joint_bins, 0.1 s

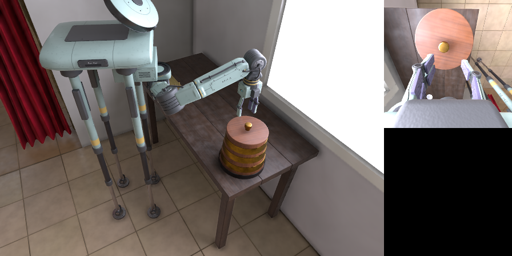R joints 85 112 -67 87 113 -112 77, 615 -292 333, 0 0 -100, -91 -42 0, 60. Torso joints 603. Base. Camera 293 -1200 1103, 7 72 -69, 100 -8 1

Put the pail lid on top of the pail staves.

128 128 129 128 128 127 128 128 128 128 128 128
